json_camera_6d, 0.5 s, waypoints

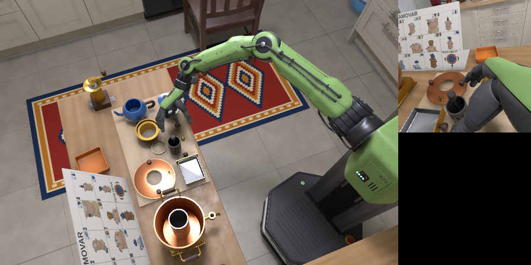R -86 -31 1243, 23 90 36, -96 27 -6, 94, tips 15 -7 124, 23 101 125, 6 102 125, -10 40 66. Camera 1249, -1 -45 -89
{"arm": {"position": [-0.086, -0.031, 1.243], "rotation": [0.155, 0.332, -0.930, -0.960, 0.272, -0.063], "gripper": 0.094, "thumb": [0.015, -0.007, 0.124], "index": [0.023, 0.101, 0.125], "middle": [0.006, 0.102, 0.125], "ring": [-0.010, 0.040, 0.066]}}

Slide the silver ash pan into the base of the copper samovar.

{"arm": {"position": [-0.087, -0.022, 1.262], "rotation": [0.157, 0.328, -0.931, -0.959, 0.277, -0.065], "gripper": 0.094, "thumb": [0.015, -0.007, 0.124], "index": [0.023, 0.102, 0.125], "middle": [0.006, 0.101, 0.125], "ring": [-0.010, 0.040, 0.066]}}
